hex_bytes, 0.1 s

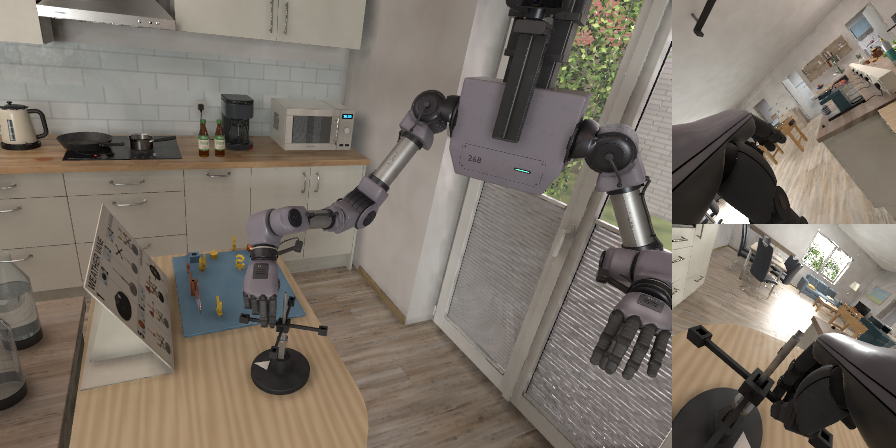R -87 614 762, 8 99 -12, 6 -13 -99, 0, tips 15 39 123, 21 55 125, 5 52 125, -12 42 56, -28 39 51. L 485 434 506, -37 84 -39, 59 54 60, 96, tips 15 12 123, 26 -105 124, 5 -106 125, -16 -106 122, -40 -102 103. Base. Camera 765, 5 42 91, 99 -11 0

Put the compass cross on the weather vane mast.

8017FF809800800800FFC800800800800800800800800800800800800800800800800800800800800800000800800800800800800800800800800800800800800800800800800
